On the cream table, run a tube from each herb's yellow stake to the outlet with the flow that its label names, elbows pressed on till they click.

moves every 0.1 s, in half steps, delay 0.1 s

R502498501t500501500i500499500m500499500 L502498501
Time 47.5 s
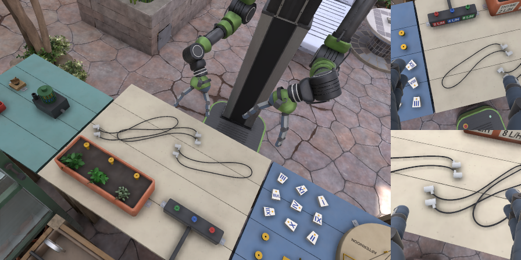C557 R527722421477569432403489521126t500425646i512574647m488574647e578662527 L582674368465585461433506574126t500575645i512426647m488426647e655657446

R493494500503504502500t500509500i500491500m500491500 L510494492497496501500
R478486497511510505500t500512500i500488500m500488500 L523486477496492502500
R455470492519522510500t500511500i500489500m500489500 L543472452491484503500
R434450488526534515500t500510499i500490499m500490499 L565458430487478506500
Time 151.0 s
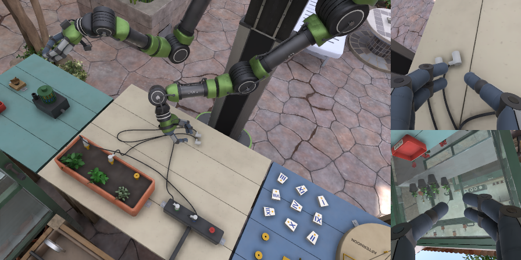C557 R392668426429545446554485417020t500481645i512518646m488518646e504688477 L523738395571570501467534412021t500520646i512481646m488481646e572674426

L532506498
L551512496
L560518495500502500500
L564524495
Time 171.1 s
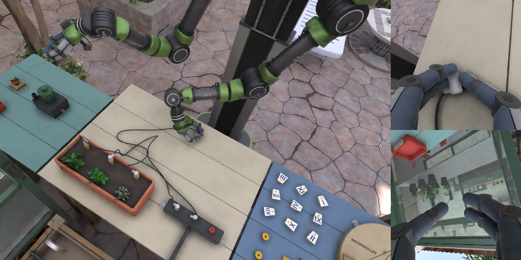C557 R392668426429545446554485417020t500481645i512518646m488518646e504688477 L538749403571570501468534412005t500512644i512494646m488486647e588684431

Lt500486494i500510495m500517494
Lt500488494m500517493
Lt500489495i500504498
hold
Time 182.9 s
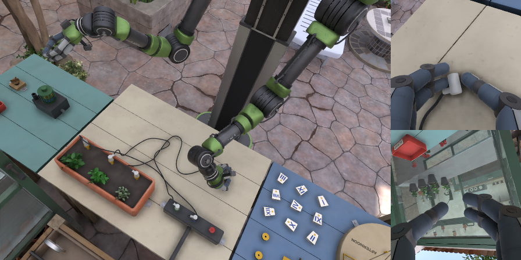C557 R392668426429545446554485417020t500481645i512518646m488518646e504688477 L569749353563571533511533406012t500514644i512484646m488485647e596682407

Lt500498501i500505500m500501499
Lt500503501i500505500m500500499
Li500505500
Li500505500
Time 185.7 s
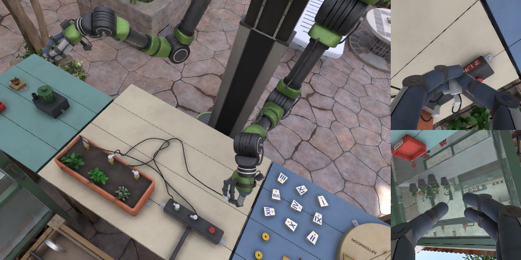C557 R392668426429545446554485417020t500481645i512518646m488518646e504688477 L560719316479595476532483407000t500509643i512501643m488486647e615691414

L462526404451480561500
L461534415454482560500
L463536438465488545500
L471532459477494529500
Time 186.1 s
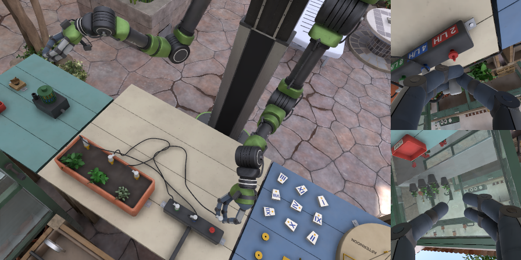C557 R392668426429545446554485417020t500481645i512518646m488518646e504688477 L553723301455575451548474416000t500509643i512501643m488486647e617691415

L482520478489496515500
Lt500495499i500501500m500511496
Lt500499500i500497501m500508497
hold
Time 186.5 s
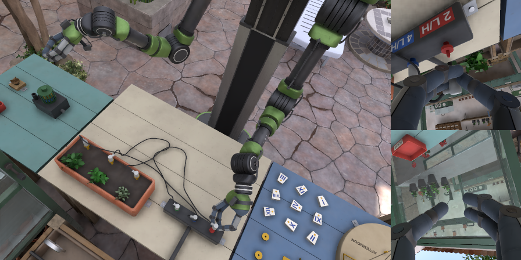C557 R392668426429545446554485417020t500481645i512518646m488518646e504688477 L551725298452569447551473418000t500510644i512500644m488486647e616691415

Lt500497499i500498501
hold
L502504501500502500500
L503514504499502497500
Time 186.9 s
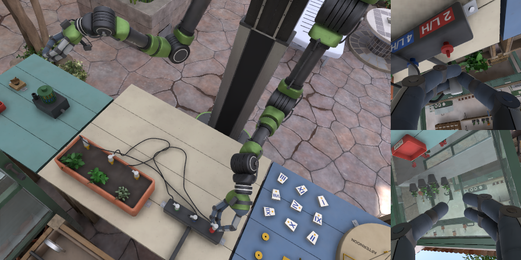C557 R392668426429545446554485417020t500481645i512518646m488518646e504688477 L551726298452569447551473418001t500511644i512498644m488486646e616691415

L503524504
L503530504499502497500
L503528504
L503522504
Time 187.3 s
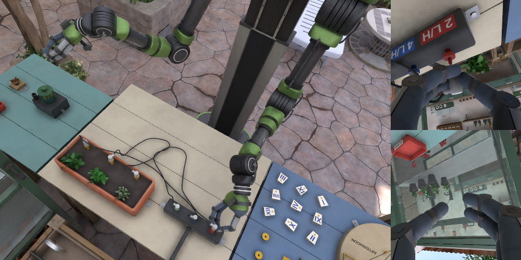C557 R392668426429545446554485417020t500481645i512518646m488518646e504688477 L551730298452570447550472418001t500511644i512498644m488486646e616691415

L504518502
L502514501
L502512501
L502510501
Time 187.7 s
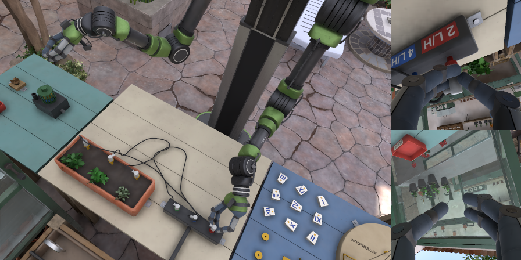C557 R392668426429545446554485417020t500481645i512518646m488518646e504688477 L551733298452570447550472418001t500511644i512498644m488486646e616691415

L502508501
hold
Lt500496499i500501500m500506498
hold
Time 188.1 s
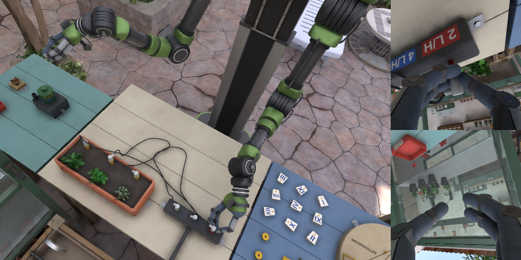C557 R392668426429545446554485417020t500481645i512518646m488518646e504688477 L551734298452570447549472418001t500510644i512498645m488487646e616691414

hold
L502504501t500491496i500505498m500510497
L502506501t500483491i500511494m500517493
L502512501t500474484i500518489m500524488
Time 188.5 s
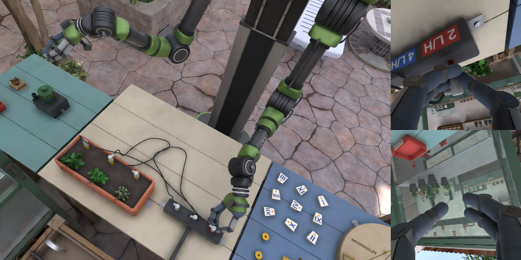C557 R392668426429545446554485417020t500481645i512518646m488518646e504688477 L551734298452570447550472418000t500509643i512501644m488487646e616691414

L502516501t500472481i500519487m500527485
L502520501t500471480i500520486m500530483
L502522501t500470478i500522485m500534481
L502522501
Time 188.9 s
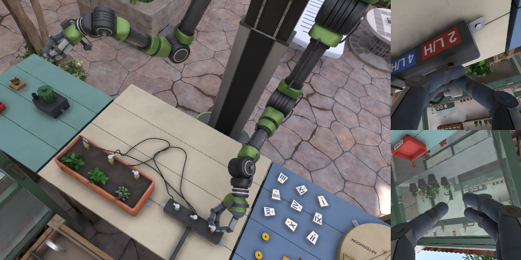C557 R392668426429545446554485417020t500481645i512518646m488518646e504688477 L551735298451569447550472418000t500506641i512504642m488488646e616691414

L502518501t500476485i500516490m500526487
L502512501t500491496i500505498m500509497
L502506501t500501500i500498500m500499500
L502502501t500502500i500497500m500498500
